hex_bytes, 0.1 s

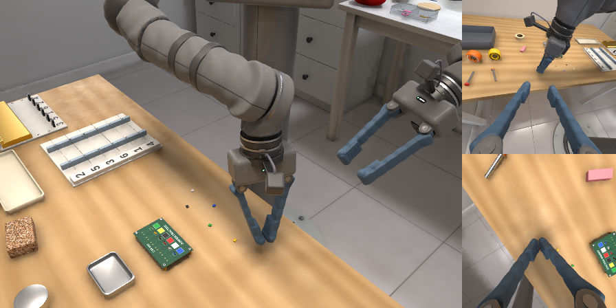R 52 536 479, 5 98 -17, -95 0 -30, 1. L 207 430 536, -76 58 -31, -38 0 92, 40. Camera 568, 0 61 80, 100 1 0

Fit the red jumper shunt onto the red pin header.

7BF8F17D681B7F5770FFF800800800800800800ADA
